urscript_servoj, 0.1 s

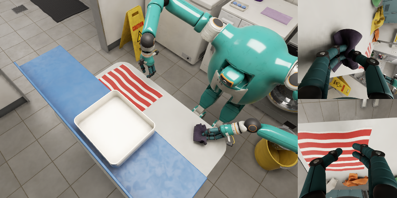R joints 112 101 -101 116 103 -77 -55, 393 -395 973, 0 0 -100, 1 100 0, 24, tips 0 -21 145, 12 20 147, -12 20 147. L joints 47 65 -58 134 -154 43 43, 417 75 863, 52 -59 -61, 40 -46 79, 0, tips 0 10 146, 12 -8 146, -12 -7 145. Torso joints 459. Base. Camera 929 112 1809, -41 -37 -83, -69 72 2
servoj([1.9470, 1.7693, -1.7686, 2.0254, 1.7952, -1.3409, -0.9685]) # right
rq_move(206) # right
set_thumb([0.000, -0.021, 0.145]) # right
set_index([0.012, 0.020, 0.147]) # right
set_middle([-0.012, 0.020, 0.147]) # right
servoj([0.8286, 1.1326, -1.0160, 2.3449, -2.6858, 0.7517, 0.7473]) # left
rq_move(254) # left
set_thumb([0.000, 0.010, 0.146]) # left
set_index([0.012, -0.008, 0.146]) # left
set_middle([-0.012, -0.007, 0.145]) # left
set_torso([0.459])
set_base([0.000, 0.000, 0.0000])

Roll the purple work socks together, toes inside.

set_thumb([0.000, -0.021, 0.146]) # right
servoj([0.8375, 1.1301, -1.0137, 2.3463, -2.6767, 0.7588, 0.7469]) # left
rq_move(232) # left
set_thumb([0.000, 0.019, 0.145]) # left
set_index([0.012, -0.018, 0.146]) # left
set_middle([-0.012, -0.017, 0.146]) # left
